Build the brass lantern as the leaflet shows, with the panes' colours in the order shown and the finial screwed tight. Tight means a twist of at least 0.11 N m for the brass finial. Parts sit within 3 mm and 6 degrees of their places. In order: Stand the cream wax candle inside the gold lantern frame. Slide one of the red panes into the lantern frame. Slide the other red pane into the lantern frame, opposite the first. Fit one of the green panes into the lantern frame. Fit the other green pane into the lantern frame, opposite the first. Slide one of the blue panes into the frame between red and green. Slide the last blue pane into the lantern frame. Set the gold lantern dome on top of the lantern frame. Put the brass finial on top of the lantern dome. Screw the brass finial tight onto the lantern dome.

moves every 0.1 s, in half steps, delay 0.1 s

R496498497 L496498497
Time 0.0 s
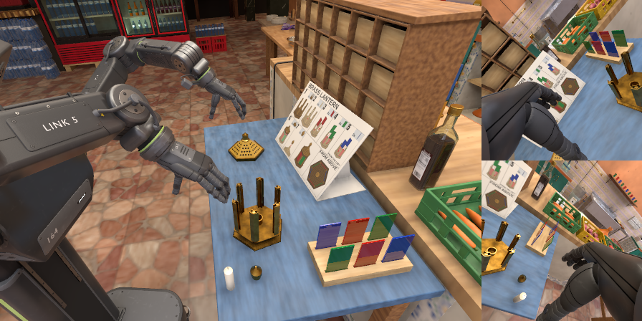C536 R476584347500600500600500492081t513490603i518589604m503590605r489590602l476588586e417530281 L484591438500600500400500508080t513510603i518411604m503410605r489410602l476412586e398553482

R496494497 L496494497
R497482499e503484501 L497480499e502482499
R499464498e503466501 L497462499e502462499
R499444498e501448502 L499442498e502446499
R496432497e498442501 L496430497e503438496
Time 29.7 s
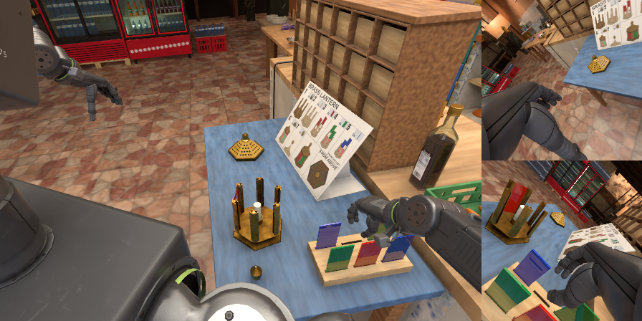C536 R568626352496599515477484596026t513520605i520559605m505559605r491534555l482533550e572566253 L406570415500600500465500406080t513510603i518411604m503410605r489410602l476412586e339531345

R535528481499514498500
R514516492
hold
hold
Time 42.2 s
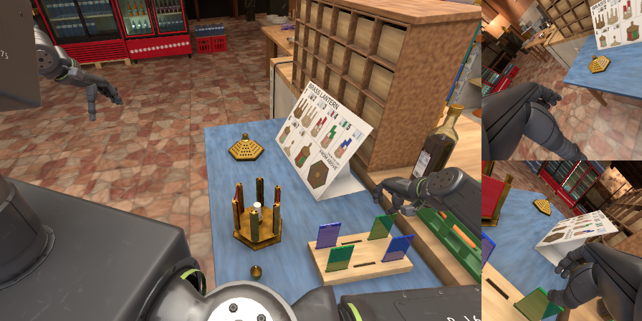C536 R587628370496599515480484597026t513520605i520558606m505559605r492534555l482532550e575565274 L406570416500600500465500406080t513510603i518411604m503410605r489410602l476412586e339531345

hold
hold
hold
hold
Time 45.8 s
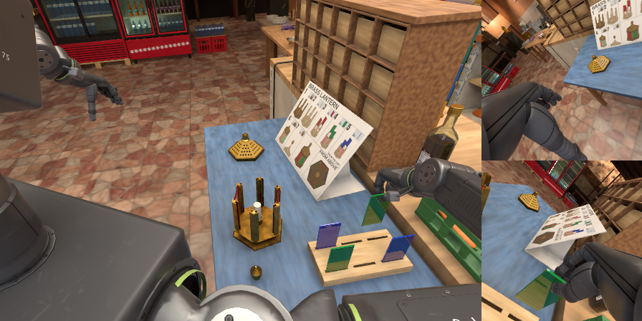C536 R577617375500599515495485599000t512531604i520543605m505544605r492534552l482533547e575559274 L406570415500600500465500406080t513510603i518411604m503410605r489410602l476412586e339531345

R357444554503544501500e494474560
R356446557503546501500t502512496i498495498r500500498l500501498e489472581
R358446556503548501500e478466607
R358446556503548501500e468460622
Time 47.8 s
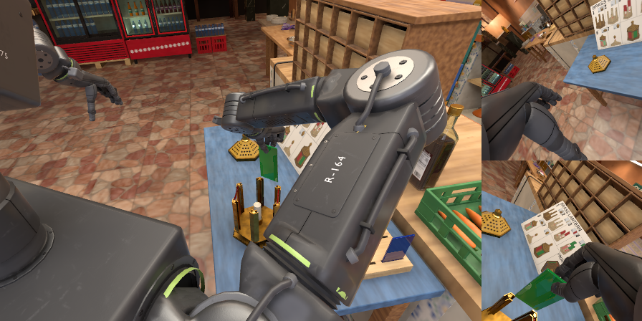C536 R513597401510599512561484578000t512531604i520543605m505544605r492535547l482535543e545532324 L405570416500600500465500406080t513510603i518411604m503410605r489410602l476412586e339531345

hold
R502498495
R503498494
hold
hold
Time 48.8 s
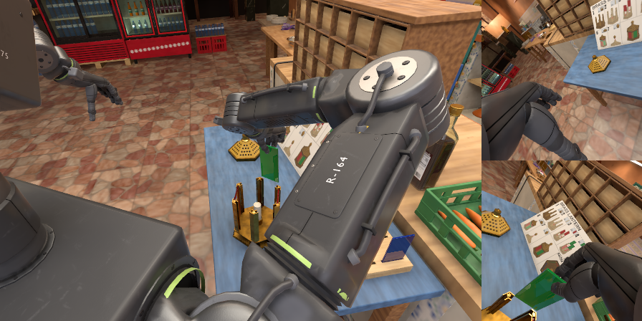C536 R514598400510599512561485577000t512531604i520543605m505544605r492535547l482535543e545532324 L405570416500600500465500406080t513510603i518411604m503410605r489410602l476412586e339531345

R504502503496510509500e487488505
R504504503498510508500
R503508501
R502510499
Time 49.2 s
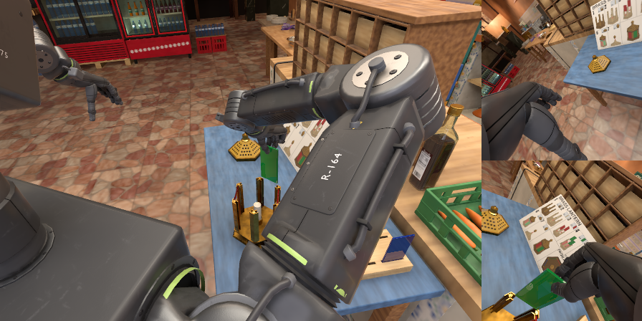C536 R514599401506599510566489574000t512531604i520543605m505544605r492535547l482535543e543531325 L405570416500600500465500406080t513510603i518411604m503410605r489410602l476412586e339531345

R503512496
R503512496
R503514496
R501514497
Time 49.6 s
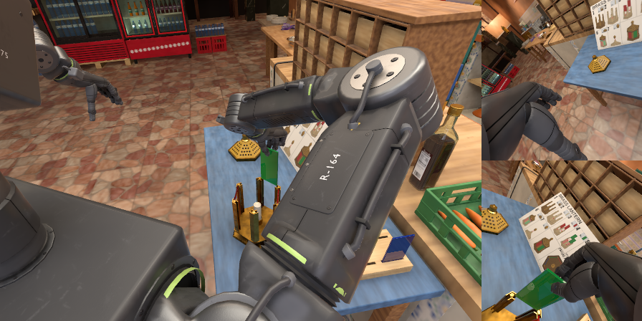C536 R514601401506599510567489574000t512531604i520543605m505544605r492535547l482535543e543532326 L405570416500600500465500406080t513510603i518411604m503410605r489410602l476412586e339531345

R501514497
R501510497
R501506497
hold
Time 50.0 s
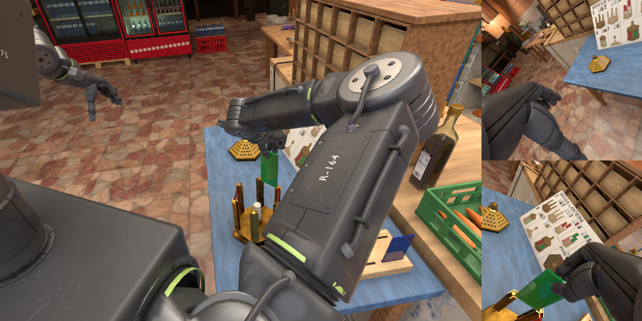C536 R514603401506599510566489574000t512531604i520543605m505544605r492535547l482535543e543533326 L405570416500600500465500406080t513510603i518411604m503410605r489410602l476412586e339531345

hold
hold
R502512495500498500500e497502504
R502528495e498510508
R502552495e499526514
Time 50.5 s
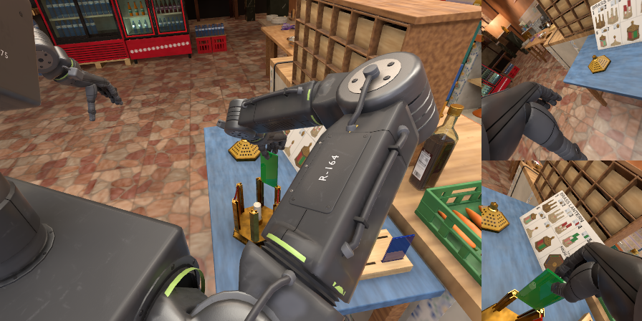C536 R514604401506599510566489574000t512531604i520543605m505544605r492535547l482535543e543533327 L405570416500600500465500406080t513510603i518411604m503410605r489410602l476412586e339531345

R503570496500498500500e497536520
R503586496e497548524
R501594497e495550525
R501590497e494554526
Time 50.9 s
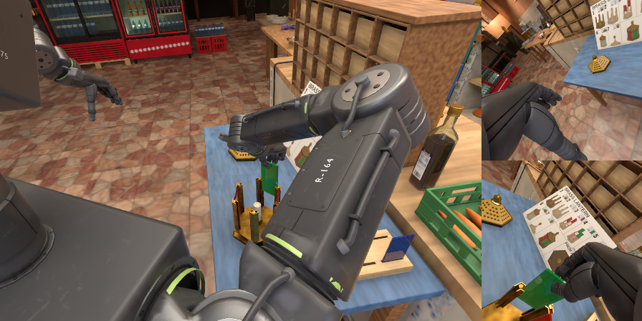C536 R514616401506599510565489575000t512531604i520543605m505544605r492535547l482535543e543540330 L405570416500600500465500406080t513510603i518411604m503410605r489410602l476412586e339531345

R501580497e493548522
R500562496
R500544496
hold
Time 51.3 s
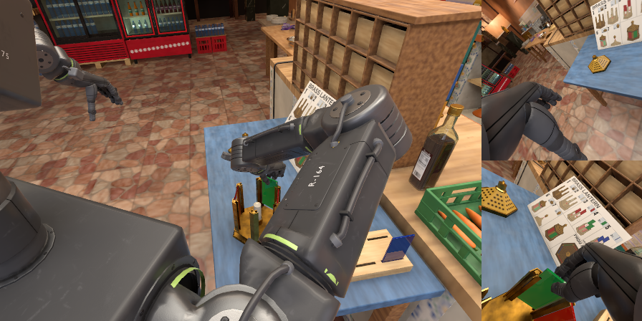C536 R514629401506599509565489575000t512531604i520543605m505544605r492535547l482535543e541547333 L405570416500600500465500406080t513510603i518411604m503410605r489410602l476412586e339531345

R503510496
hold
hold
hold
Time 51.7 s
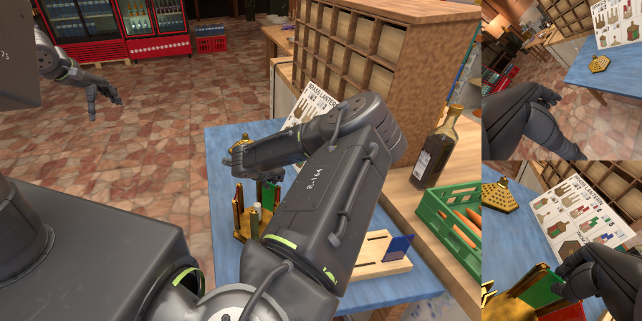C536 R514631401506599510565489575000t512531604i520543605m505544605r492535547l482535543e541548334 L405570416500600500465500406080t513510603i518411604m503410605r489410602l476412586e339531345

Rt501509497i499496499m500497499
R501496497t500503499i500499499m500499499
Rt500499500i500500499m500501500
Rt500499500i500501500
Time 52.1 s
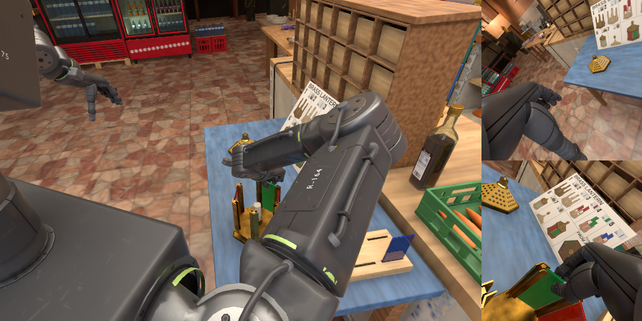C536 R514631401506599510565489575002t512530604i520544605m505545605r492535547l482535543e541548334 L405570416500600500465500406080t513510603i518411604m503410605r489410602l476412586e339531345

Rt500498500i500502500m500502500
Rt500498500i500502500m500502500
Rt500495500i500507500m500506500r500500501l500500501
Rt500496500i500508500m500506500r500498503
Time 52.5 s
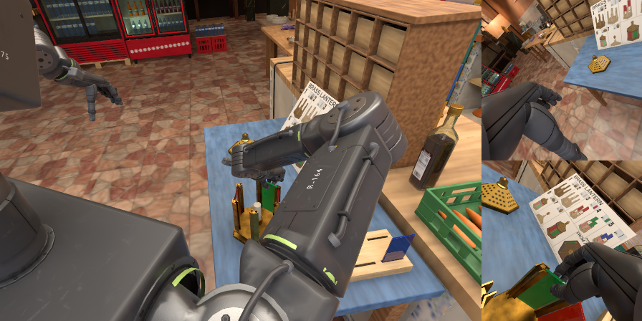C536 R514631401506599510565489575008t512527604i520547605m505548605r492535547l482535543e542548334 L405570416500600500465500406080t513510603i518411604m503410605r489410602l476412586e339531345

Rt500498500i500506500r500499505l500498504
R501496497m500503500r500499503l501497504
R501478497t500495500i500506500m500507500r500500502l501499504
R503454494500498500500r500501503l500500503
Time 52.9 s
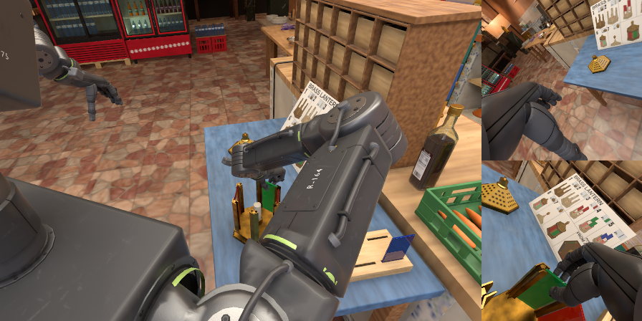C536 R514630401506599510565489575018t512524604i520554605m505554605r492534551l482533547e542548333 L405570416500600500465500406080t513510603i518411604m503410605r489410602l476412586e339531345

R523444467500486500500r500500503
R548448433502470499500e585474413
R572470398502454499500r500500502l500500501e628514367
R588490376502444499500e647558326
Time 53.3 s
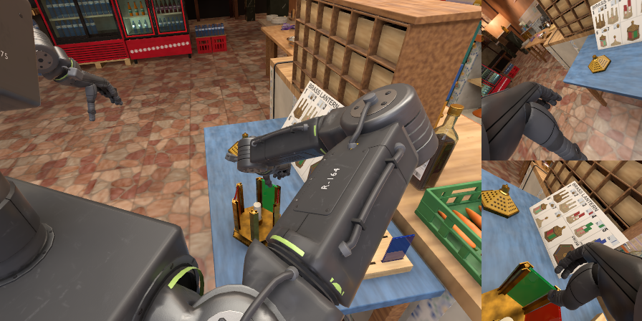C536 R520622393505599511555488583026t512520604i520558605m505559605r492534554l482533549e553544322 L405570416500600500465500406080t513510603i518411604m503410605r489410602l476412586e339531345

R596504366502438499500e640582288
R599510363503436496500e609584269
R596512362503436496500e574580254
R594514363503436496500e537576256
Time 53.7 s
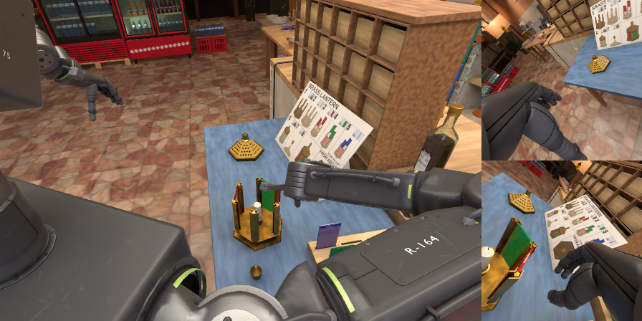C536 R536623372502599513523487596026t512520604i520558605m505559605r492534555l482533550e573556287 L406570416500600500465500406080t513510603i518411604m503410605r489410602l476412586e339531345

R594514363502436499500
R592514371504440498500
R573522399506452499500
R549532435506468499500
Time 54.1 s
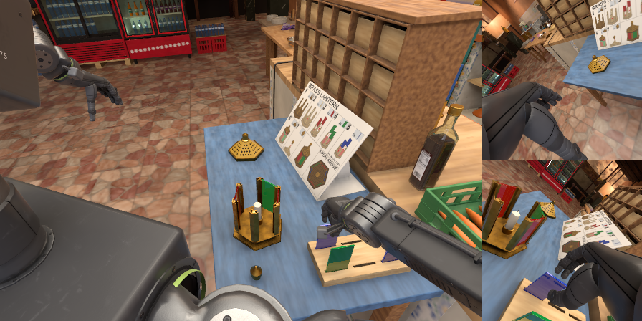C536 R550626351499599514490486598026t512520604i520558605m505559605r492534555l482533550e572566252 L405570415500600500465500406080t513510603i518411604m503410605r489410602l476412586e339531345

R526530468
R513520486500494500500
hold
hold
